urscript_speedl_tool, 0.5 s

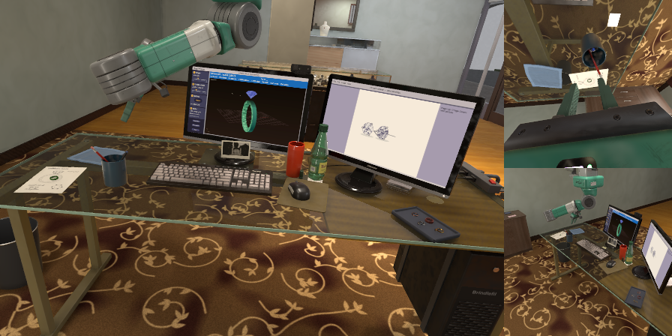R -405 292 1053, -42 90 -9, 20 -1 -98, 36. Base. Camera 528, 3 40 92, 100 -7 0

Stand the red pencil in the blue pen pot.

speedl(in_tool([0.021, -0.001, -0.033, 0.00, 0.52, 0.01]), a=5)
rq_move(172)
set_base([0.000, 0.000, 0.000])
